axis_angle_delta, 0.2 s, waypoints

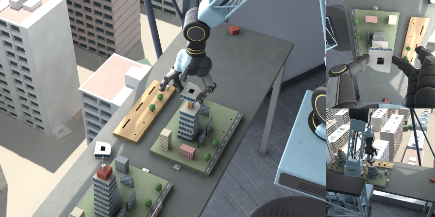R 529 1 233, 3 0 -100, 100 -6 3, 51, tips 0 -38 176, 30 95 176, 0 36 178, -30 98 176. Base. Camera 99 1195 1466, 28 -63 -72, -91 -41 0

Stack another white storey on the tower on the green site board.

position: -0.1 0.0 -0.5; gripper: 3.6; thumb: 0.0 0.8 -0.1; index: 0.0 0.0 0.0; middle: 0.0 -1.2 -0.2; ring: 0.0 0.0 0.0
